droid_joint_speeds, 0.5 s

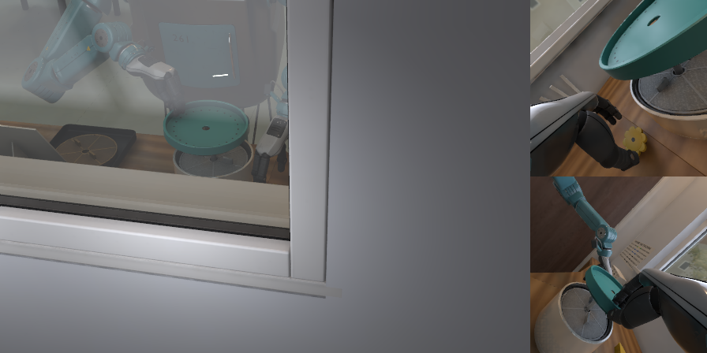R joints 56 28 -47 134 41 -67 19, 461 18 177, 26 37 -89, 47 76 45, 2, tips 15 38 124, 21 54 126, 4 55 125. L joints 81 64 -76 117 56 -55 35, 543 242 69, 0 0 -100, -92 40 0, 63, tips 15 -8 124, 21 -85 125, 4 -85 125. Torso joints 168. Camera 1743 443 960, -79 -14 -59, -15 99 -3

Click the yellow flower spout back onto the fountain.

[-0.14, 0.01, -0.09, 0.01, -0.14, 0.09, -0.03, 1.00, 0.000, 0.000, 0.000, 0.000, 0.000, 0.000, 0.000, 0.000, 0.000, -0.03, 0.00, -0.01, -0.01, -0.03, 0.03, 0.00, 0.34, 0.000, 0.000, 0.000, 0.000, 0.000, 0.000, 0.000, 0.000, 0.000, 0.000]
